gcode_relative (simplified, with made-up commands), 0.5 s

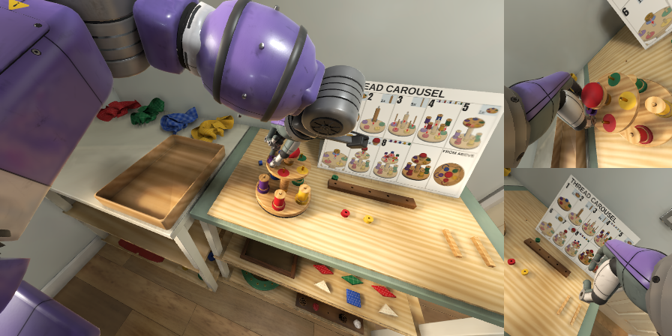R 534 -345 231, 0 0 -100, 99 17 0, 12, tips 17 28 106, 18 66 108, 6 43 74, -10 40 66. L 524 87 159, -9 35 -93, -95 -31 -2, 15, tips 14 -26 124, 15 -69 125, 6 -44 67, -10 -41 59. Base. Head 20 43. Camera 190 28 436, 69 24 -68, 33 -94 0

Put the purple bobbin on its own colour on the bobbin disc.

T1 G91 G1 X0.0 Y0.0 Z0.0 A0.0 B0.0 C0.0 S12.4
T2 G91 G1 X1.4 Y1.2 Z12.7 A-1.5 B-0.4 C0.9 S22.6
T2 M100 (thumb) 0.7 2.1 0.9
T2 M100 (index) 0.0 1.4 1.1
T2 M100 (middle) 0.0 -0.4 5.2
T2 M100 (ring) 0.1 0.8 4.2
